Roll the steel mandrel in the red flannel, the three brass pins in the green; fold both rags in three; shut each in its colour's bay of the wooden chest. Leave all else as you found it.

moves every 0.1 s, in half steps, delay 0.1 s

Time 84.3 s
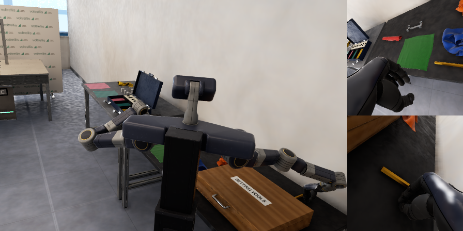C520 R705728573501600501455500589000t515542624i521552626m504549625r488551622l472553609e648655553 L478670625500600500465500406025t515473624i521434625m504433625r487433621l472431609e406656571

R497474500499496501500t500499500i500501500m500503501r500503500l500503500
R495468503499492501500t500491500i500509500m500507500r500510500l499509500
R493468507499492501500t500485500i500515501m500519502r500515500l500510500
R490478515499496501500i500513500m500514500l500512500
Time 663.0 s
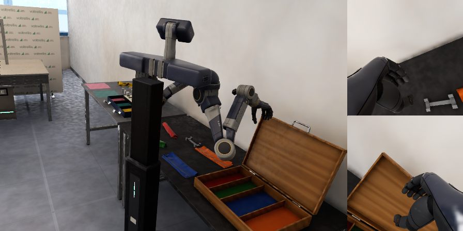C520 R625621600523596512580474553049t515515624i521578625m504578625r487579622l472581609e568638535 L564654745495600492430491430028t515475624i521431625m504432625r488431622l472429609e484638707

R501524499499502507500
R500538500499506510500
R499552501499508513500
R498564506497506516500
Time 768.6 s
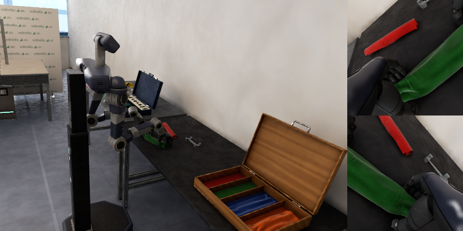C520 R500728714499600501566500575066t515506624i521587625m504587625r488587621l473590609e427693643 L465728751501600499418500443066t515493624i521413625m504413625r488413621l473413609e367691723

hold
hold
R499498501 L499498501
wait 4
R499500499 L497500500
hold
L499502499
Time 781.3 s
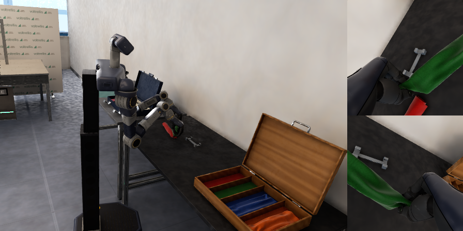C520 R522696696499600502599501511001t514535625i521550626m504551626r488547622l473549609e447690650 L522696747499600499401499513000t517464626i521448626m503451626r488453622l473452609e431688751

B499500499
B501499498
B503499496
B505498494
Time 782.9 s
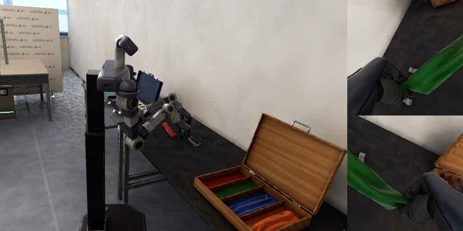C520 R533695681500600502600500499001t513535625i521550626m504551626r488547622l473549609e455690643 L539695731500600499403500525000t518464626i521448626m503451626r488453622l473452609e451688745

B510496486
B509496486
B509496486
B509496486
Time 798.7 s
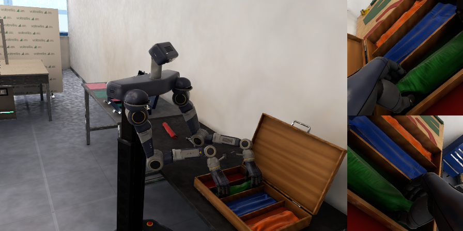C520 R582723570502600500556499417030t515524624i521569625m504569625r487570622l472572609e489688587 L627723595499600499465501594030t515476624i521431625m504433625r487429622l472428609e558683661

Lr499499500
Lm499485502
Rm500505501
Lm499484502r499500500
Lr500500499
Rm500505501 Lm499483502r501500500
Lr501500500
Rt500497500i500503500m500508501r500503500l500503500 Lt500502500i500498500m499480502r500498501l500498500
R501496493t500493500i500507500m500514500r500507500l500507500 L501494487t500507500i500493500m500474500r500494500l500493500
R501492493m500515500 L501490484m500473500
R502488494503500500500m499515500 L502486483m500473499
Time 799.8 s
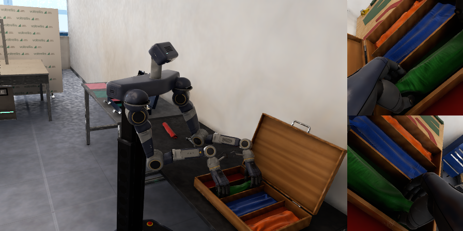C520 R582722570502600500556499417037t515521624i521574625m504571625r487574622l472576609e489688587 L627722595499600499465501594037t515480624i521427625m504429625r488426622l472424609e558683661

R504488493m499514501 L503484481m499474499r500497500
R504488490t500496501 L503484481r500497500
R504488490m500511501 L505484480m499475500
R502488491 L505484480
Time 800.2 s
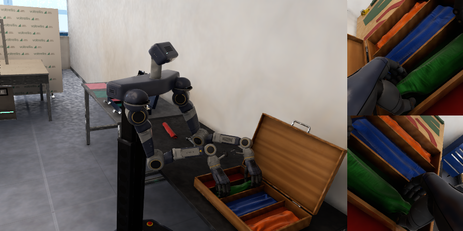C520 R582720570502600501556500417045t515517624i521576625m504577625r487577622l472579609e490687587 L627720595498600499465501594043t515483624i521424625m504425624r488424621l472421609e559683661

R502488491t500501500 L503484481m499475501
R502492491 L503488484503502500500r500501500
R501500496501500501500m500504500 Lm499482501r500501500
Rm500503500 L500504492m499483501
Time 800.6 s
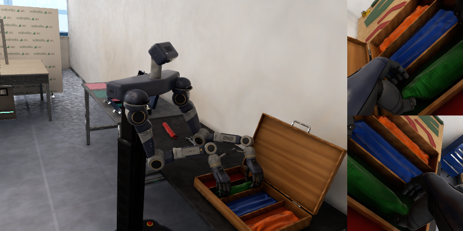C520 R583718570502600501556500417047t515517625i521576625m504582625r487577622l472579609e491687587 L627717593499600500466500594047t515483624i521424625m504419624r488423621l472421609e560682660

Rm500502501 Lm499484502
R501500496m500501501
R500492497m500500501 L500496492m499486503
R497482497m500499500 L498486493
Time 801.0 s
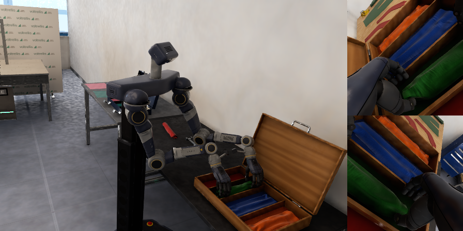C520 R583717569501600501556500417047t515517625i521576625m504582626r487577622l472579609e491687587 L627716593499600500466500594047t515483624i521424625m504418625r488423621l472421609e560682660

R497468497m500496500 L497472495m499488502
R497456500m500495499 L497456495m499489501
R493448502 L494450500m499500500
R492450503 L495450503497500500500m501513499
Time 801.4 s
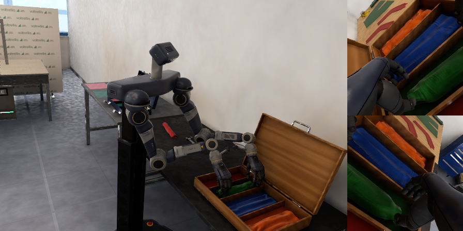C520 R583708569501600502556501417045t515517625i521576625m504577625r487577622l472579609e493686588 L627709592499600500466499594052t515483624i521424625m503408627r488423621l472421609e562681660

R495458503m500499500 L495458503m501515498
R497468500 L496470502
R499484499 L497484500m500505499
hold
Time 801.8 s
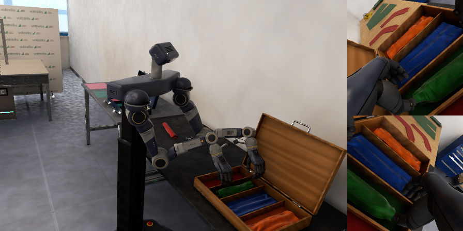C520 R582702570501600502556501417044t515517625i521576625m504577625r487577622l472579609e495685588 L627702593498600499466501594045t515483624i521424625m504423625r488423621l472421609e564680660

R496498499
L496498499
hold
hold
R487496491499498499500t500505500i500495500m500495500r500495500l500494500 L490498502500498500500t500507500i500493500m500493500r500493500l500493500
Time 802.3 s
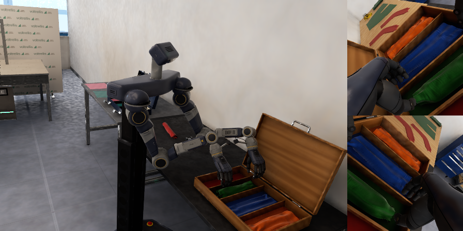C520 R582701570501600502556501417044t515517625i521576625m504577625r487577622l472579609e495685588 L627702593498600499466501594045t515483624i521424625m504423625r488423621l472421609e563680660

R472494480499494499500l500490500 L482498502500492500500t500510500i500490500m500490500r500490500l500489500
R457490470500490500500t500505500i500495500m500495500r500495500l500496500 L472498504501488499500
R445484462500488500500t500505500i500495500m500495500r500495500l500495500 L466496505501486499500r500495500
R441484458499488501500t500505500i500495500m500495500r500495500 L465498506500484500500e474516511
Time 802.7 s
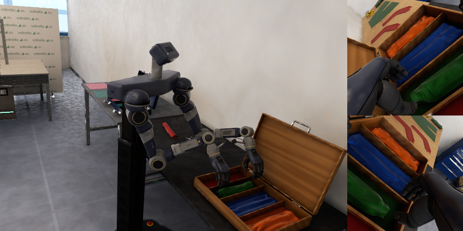C520 R576700565501600501560500420034t515522625i521571625m504571625r487571622l472572609e489688585 L623702593499600499460500592063t515492624i521414625m504414625r488414622l472410609e558683661

R441486458499488501500t500502500i500499500m500499500 L464498508501484501500
R442486459500488500500t500510498i500495499m500497499 L464498508503484500500
R442484459500488500500t500504499i500498500m500499500 L465498506501482499500
R441484458499488501500t500509498i500494499m500497499 L465498506500484500500
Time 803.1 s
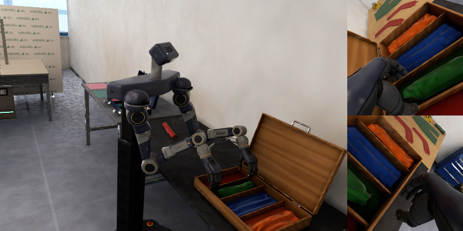C520 R563697556501600501568500426023t515529624i521566625m504568625r487567622l472569609e480691582 L615702595499600500449500586064t515493624i521414625m504414625r488413622l472410609e551687663

R440486460499488501500t500497500i500501500m500499500 L464498508500484500500
R441486461500488500500t500496501 L464498508501484499500
R442486459500488500500 L465498506501484499500
R442486459499488501500 L465498506500484500500
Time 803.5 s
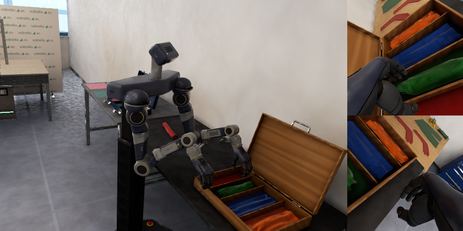C520 R550693547501600500574499433022t515529624i521566625m504566625r487567622l472569609e472692580 L608701597500600500438500579064t515493624i521414625m504414625r488413622l472410609e544690663

R442484459499488501500 L464498508501484501500
R442484459500488500500 L464500508501484501500
R445486462500488500500 L466500508501484499500
R454488470499490501500 L473498506501488499500
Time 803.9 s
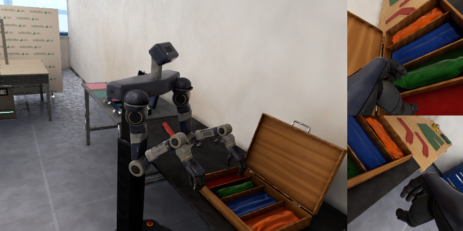C520 R538690537501600500580499440024t515527624i521566625m504566625r487567622l472569609e468693579 L600701598500600500429500570065t515493624i521414625m504414625r488413622l472410609e536692664

R466492478499494501500 L480498504500492500500
R482496490500496500500 L489498503
R494498498 L496500502500498500500
L499500501
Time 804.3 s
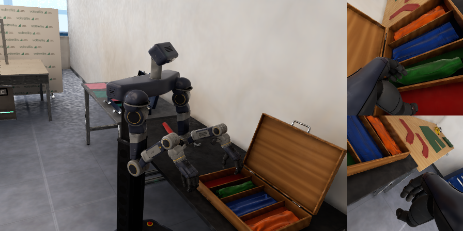C520 R532689533500600500583499444024t515527624i521566625m504566625r487567622l472569609e467693579 L597701599500600500425500566065t515493624i521414625m504414625r488413622l472410609e534692664

hold
hold
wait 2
R500500503 L499500501
hold
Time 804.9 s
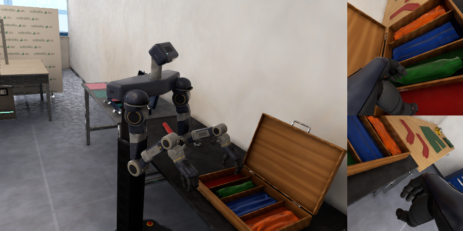C520 R532689533500600499583499444024t515527624i521566625m504566625r487567622l472569609e467693579 L597701599500600500425500566065t515493624i521414625m504414625r488413622l472410609e534692664

hold
hold
B499501502
B496504509
R497498503 B492508518
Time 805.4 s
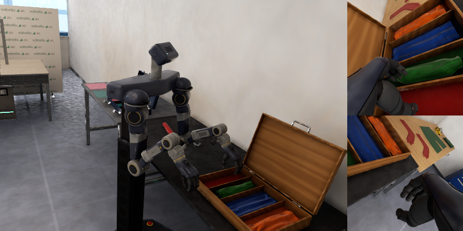C520 R533689534500600500584500445024t515527624i521566625m504566625r487567622l472569609e468693580 L597702601500600501424500565065t515493624i521414625m504414625r488413622l472410609e533692666

B488512527
B484515536
L499498507 B480519545
B476522553
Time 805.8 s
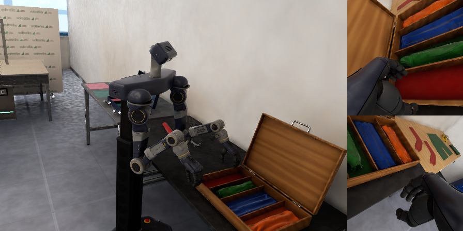C520 R541689551500600500589500454024t515527624i521566625m504566625r487567622l472569609e471693589 L598701623500600500417500556065t515493624i521414625m504414625r488413622l472410609e527692681

B473524559
B470526565
B467529570
B465531574
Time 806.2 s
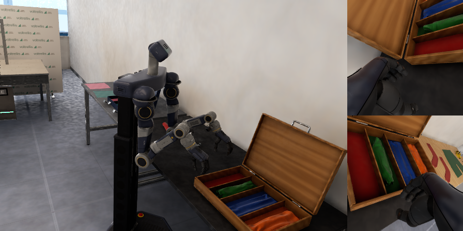C520 R551689582500600500596500473024t515527624i521566625m504566625r487567622l472569609e475693605 L592701664500600500408500539065t515493624i521414625m504414625r488413622l472410609e511692707

B464531577
B464531580
B463532580
B463532579
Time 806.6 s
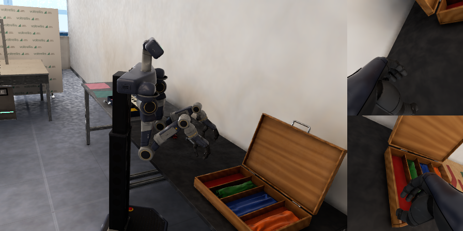C520 R554689623500600500600500497024t515527624i521566625m504566625r487567622l472569609e475693626 L574701712500600500401500516065t515493624i521414625m504414625r488413622l472410609e486692734

B464531577
B466530575
B468529571
B470527566
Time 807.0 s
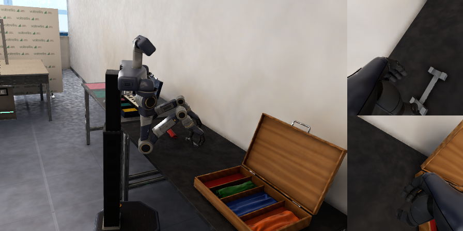C520 R548689661501600500598499520024t515527624i521566625m504566625r487567622l472569609e470693646 L547701753500600500400500493065t515493624i521414625m504414625r488413622l472410609e456692753

B473524559
B476522552
B479519545
B483516537
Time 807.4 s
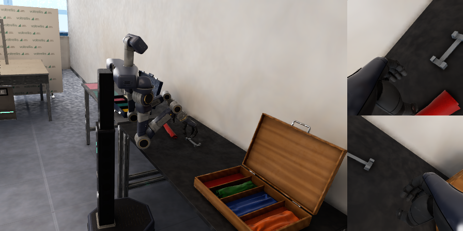C520 R538689686501600500593499536024t515527624i521566625m504566625r487567622l472569609e464693659 L522701777500600500403500476065t515493624i521414625m504414625r488413622l472410609e432692762

B488512529
B492508519
B496504509
hold
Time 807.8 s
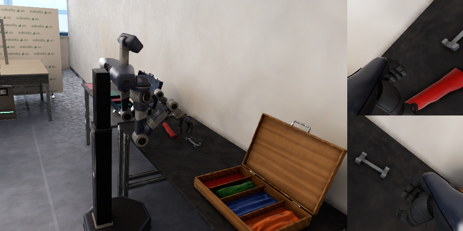C520 R533689696501600500591499542024t515527624i521566625m504566625r487567622l472569609e461693664 L511701785500600500405500470065t515493624i521414625m504414625r488413622l472410609e423692765

hold
hold
hold
hold
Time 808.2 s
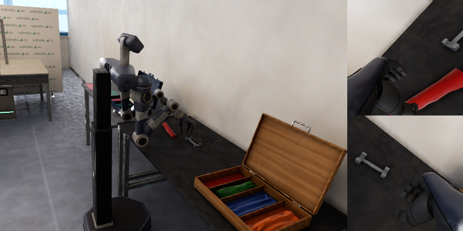C520 R534689695501600500591500541024t515527624i521566625m504566625r487567622l472569609e461693663 L512701784500600500404500470065t515493624i521414625m504414625r488413622l472410609e423692765

hold
hold
hold
L499500499
L497504500
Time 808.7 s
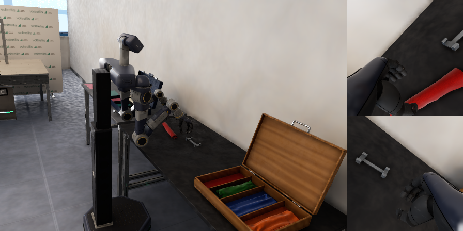C520 R534689695501600500591499541024t515527624i521566625m504566625r487567622l472569609e461693663 L512701785500600500404500470065t515493624i521414625m504414625r488413622l472410609e423692765

L496508502
L496510502
L497510500
L497510500499498499500
